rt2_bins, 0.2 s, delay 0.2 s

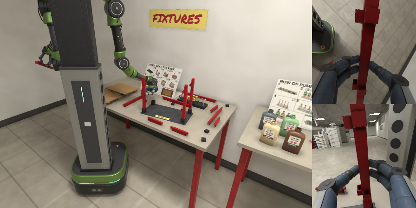R -16 -424 909, -82 57 -6, 57 82 0, 14, tips 0 -16 144, 12 15 146, -12 15 146. L 245 441 1077, -36 29 -89, 3 95 30, 14, tips 0 16 145, 12 -15 145, -12 -15 145. Base. Camera -1363 -463 1477, 90 -4 -44, -3 -100 1

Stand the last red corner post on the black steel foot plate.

0 128 128 128 128 128 128 227 128 115 133 128 142 134 128 142 134 128 128 128 128 128 128 255 128 128 128 128 128 128 128 128 128 128 128 128
